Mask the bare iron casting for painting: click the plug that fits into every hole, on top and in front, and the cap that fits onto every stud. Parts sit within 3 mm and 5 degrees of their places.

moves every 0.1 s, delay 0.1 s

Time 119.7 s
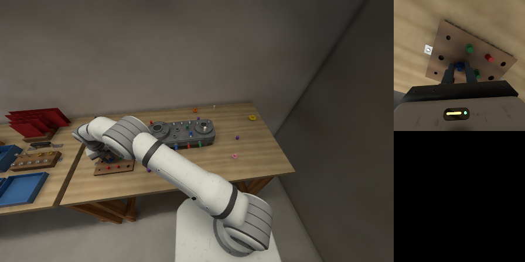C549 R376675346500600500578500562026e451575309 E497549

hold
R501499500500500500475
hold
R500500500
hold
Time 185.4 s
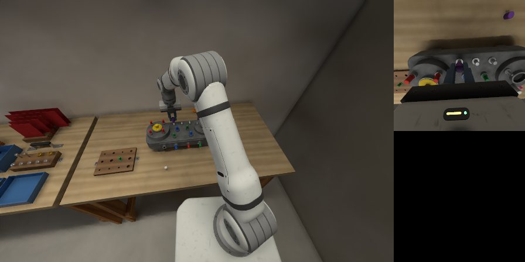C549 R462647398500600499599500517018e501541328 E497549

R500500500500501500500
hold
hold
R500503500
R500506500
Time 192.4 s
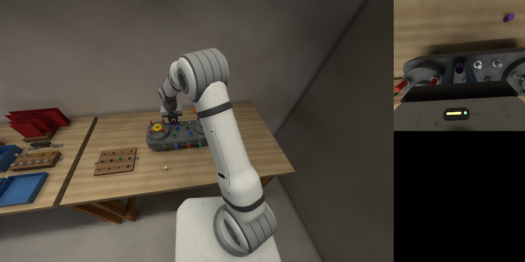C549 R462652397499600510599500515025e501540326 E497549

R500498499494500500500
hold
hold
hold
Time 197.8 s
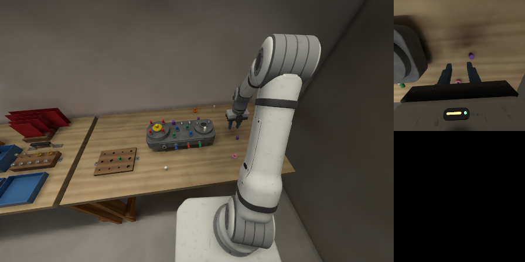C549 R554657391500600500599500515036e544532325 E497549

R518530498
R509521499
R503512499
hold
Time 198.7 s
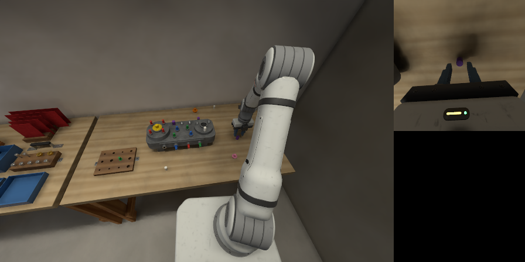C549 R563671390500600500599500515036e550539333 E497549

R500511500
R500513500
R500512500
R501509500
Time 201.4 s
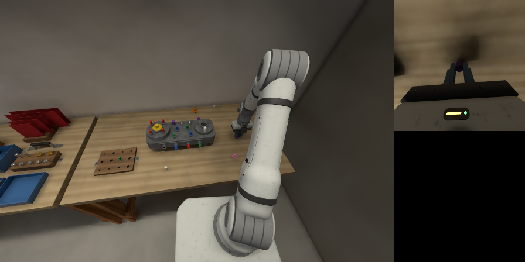C549 R563675390500600500599500515017e550542336 E497549

R484462502
R476459503
R469461503
R463464504
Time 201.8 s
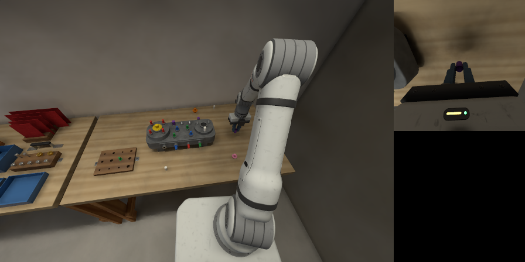C549 R554659391500600500599500515017e545535328 E497549

R459468505
R456473505
R454476505
R452478505
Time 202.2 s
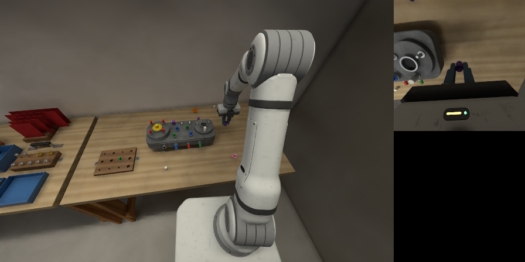C549 R536646393500600500599500515017e536529321 E497549

R451481505
R450484506
R450486506
R449488506500500500500
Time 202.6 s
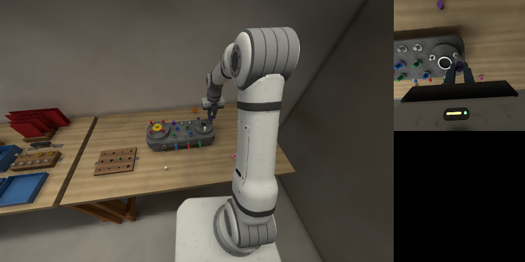C549 R515638395500600500599500515017e528528318 E497549

R449492506
R448495506
R449499506
R450505506
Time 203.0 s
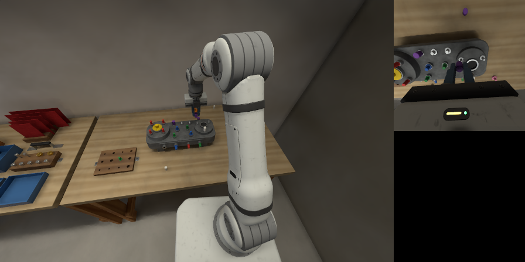C549 R493635397501600500599499515017e519530319 E497549

R456513505
R465520504
R477521502
R488517501
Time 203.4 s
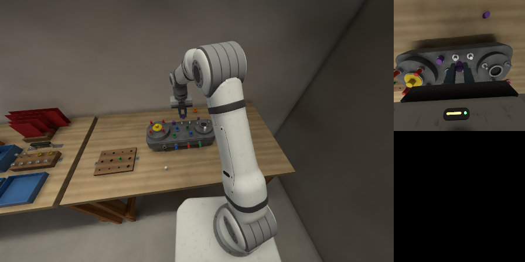C549 R476641399501600500599499515017e509535324 E497549

R496510500
hold
hold
hold
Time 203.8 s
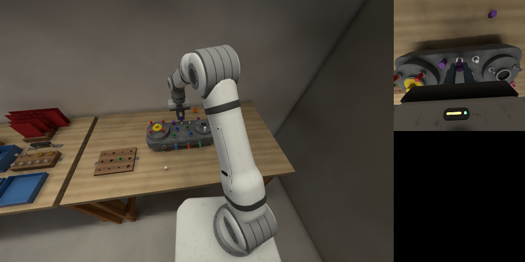C549 R474645399500600500599500515017e507538327 E497549

R501501500
R501502500
R501503500
R500504500
R500506500
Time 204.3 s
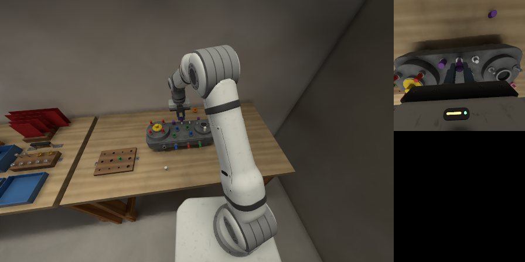C549 R474646399500600500599500515017e507538327 E497549

R500507499
R500506499
R500506499
R500504500
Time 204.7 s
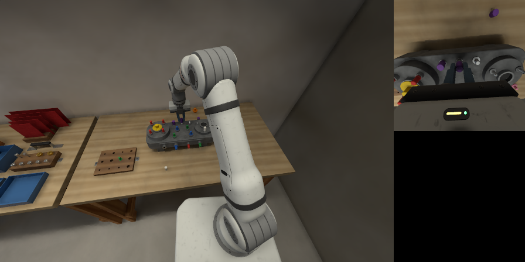C549 R474648399500600500599500515018e507539328 E497549

hold
hold
R500499500500500500496
R500500500500500500490
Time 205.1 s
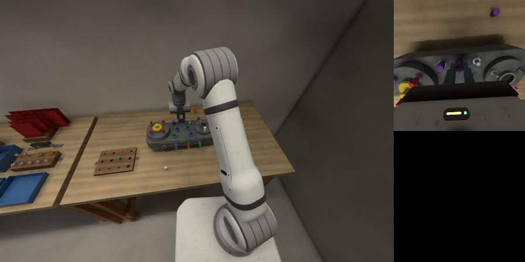C549 R474649399500600500599500515018e506539328 E497549

R500501500
R500503500
R500504500
R500505500
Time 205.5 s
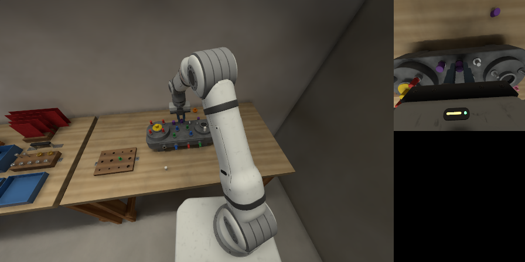C549 R474650399500600500599500515018e506540328 E497549

R500506500
R500508500
R500510500
R500512500
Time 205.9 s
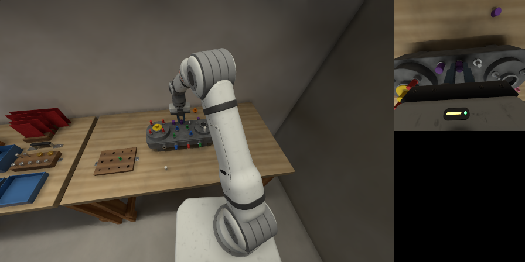C549 R474652399500600500599500515018e506540330 E497549

R500513500
R500511500
R500505500
R500498500
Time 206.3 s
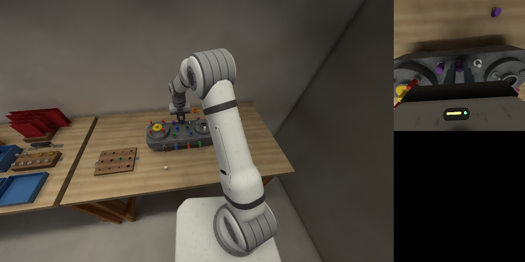C549 R474652399500600501599500515018e506540330 E497549

R500496500
hold
hold
R500496500500500500519
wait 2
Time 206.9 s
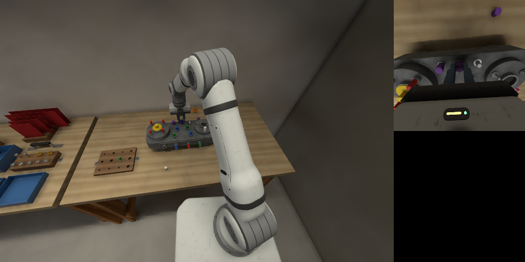C549 R474651399500600500599500515018e506540329 E497549

hold
hold
hold
R501498499
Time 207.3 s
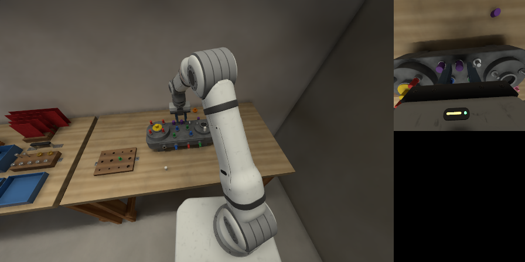C549 R474650399500600500599500515037e506540328 E497549

R500494499
R501487501
R502480504500501500500
R508480510500502500500
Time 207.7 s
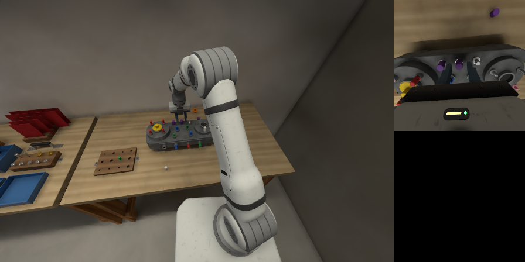C549 R474648399500600500599500515037e507539328 E497549

R515487519500504500500
R522499528500506500500
R527511533500507500500
R529521535500507500500
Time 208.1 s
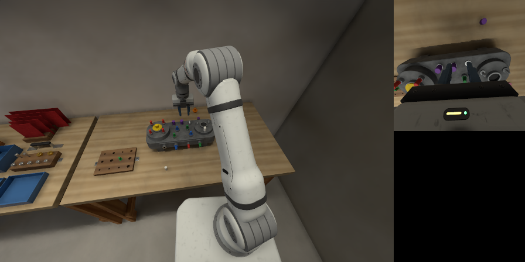C549 R480642407500600500600500509037e510540330 E497549

R528526535500507500500
R526530534500508500500
R525532532501508499500
R522534527501507499500
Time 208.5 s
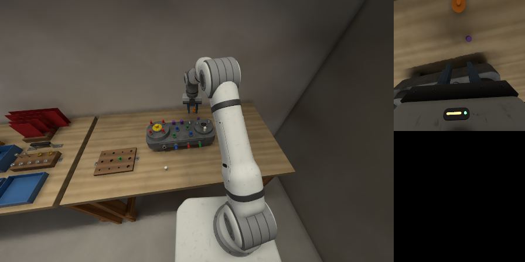C549 R491653421500600499600500498037e514551342 E497549

R517534521501506500500
R511530513500504500500
R505521506500502500500
R501511502
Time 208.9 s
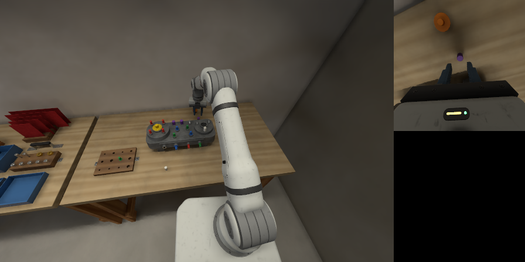C549 R499667431500600499599500490037e516563351 E497549

hold
hold
hold
R500503500501500500492
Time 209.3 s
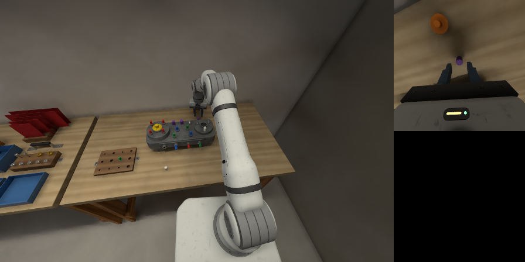C549 R499670431500600500599500489037e516565353 E497549

R500508500
R500513501
R501515501
R501513501
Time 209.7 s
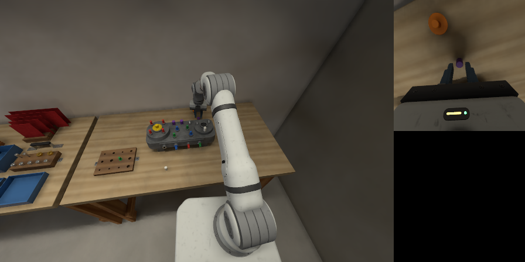C549 R499674432500600500599500489029e516566353 E497549

R500510500
hold
R500501500
hold
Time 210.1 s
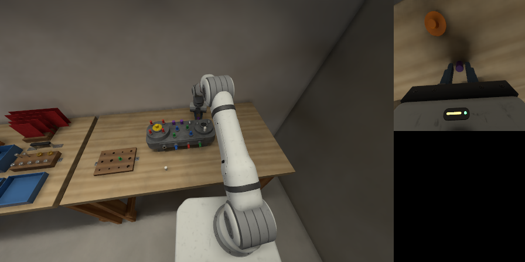C549 R499677432500600500599500489029e516569355 E497549

hold
R500500500500500500497
R500500499500500500496
hold
R500499500500500500497
hold
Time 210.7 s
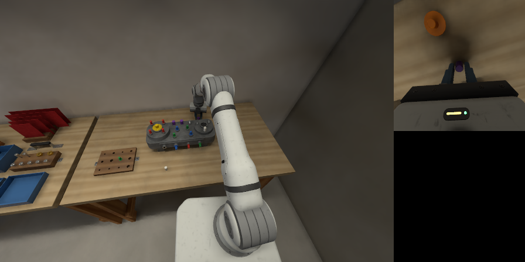C549 R499677432500600500599500489025e516569355 E497549

R500500500500500500497
hold
R500500499500500500497
hold
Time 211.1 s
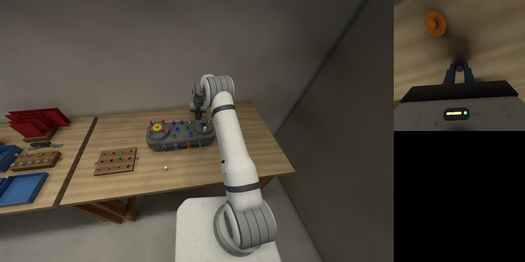C549 R499677432500600500599500489019e516569355 E497549

R500500500
hold
hold
R500499500
R500495499
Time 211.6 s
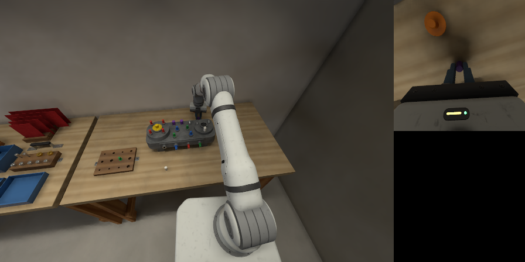C549 R499677432500600500599500489017e516569355 E497549

R499488498
R497476493
R494467487
R491461479
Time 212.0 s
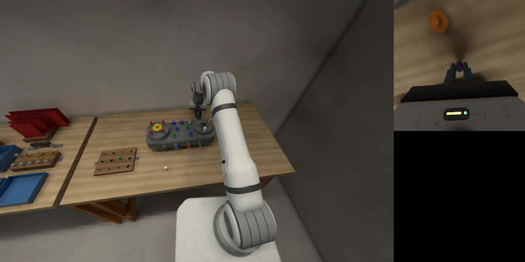C549 R499670430500600500599500489017e516565352 E497549

R488459473
R486459469
R485462467
R485466465
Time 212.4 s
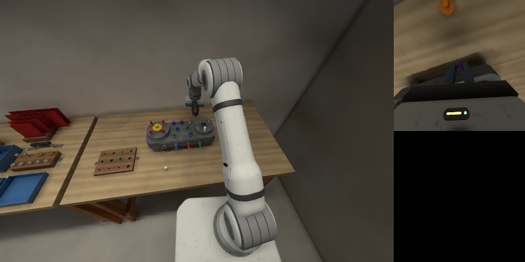C549 R493653418500600501599500489017e515550342 E497549

R485471464
R485481467
R488492473
R493502483
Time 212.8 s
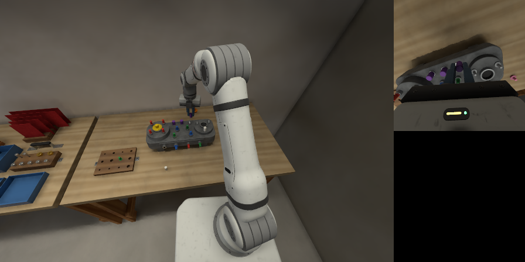C549 R487643404500600501599500489017e514538329 E497549

R496506492
hold
R500502500499500500500
R501500500
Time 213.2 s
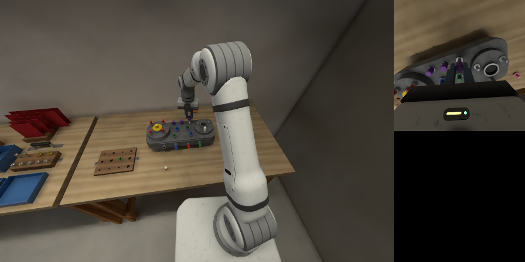C549 R486645401500600500599500489017e513536326 E497549

hold
hold
R499502500500500500496
R499506500500500500509
R499508500
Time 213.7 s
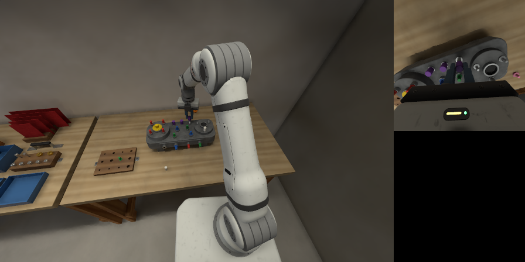C549 R486645401500600500599500489018e513536327 E497549

R500507500
R500506500
R500507500
R500505500
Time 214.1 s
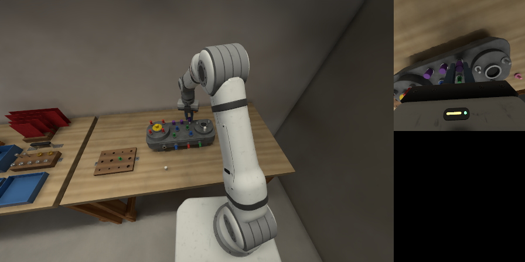C549 R485648401500600500599500489018e512537328 E497549

hold
hold
R500501500500500500490
R500503500
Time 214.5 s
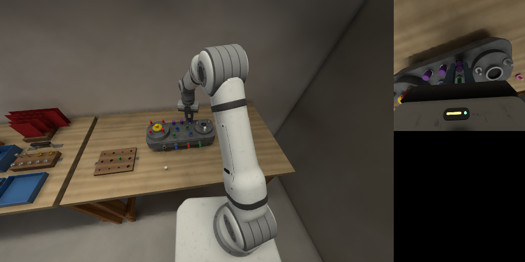C549 R486649401500600500599500489018e512538329 E497549

R500504500
R500505500
R500507500
R500508500
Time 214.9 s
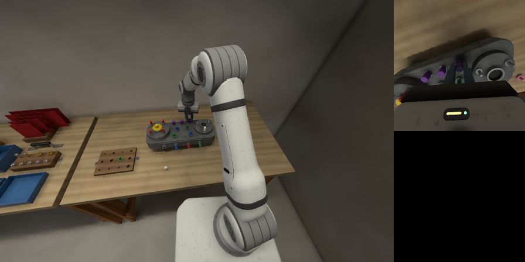C549 R486651401500600500599500489018e512539329 E497549

R500510500
R500512500500500500500
R500513500
R500512500
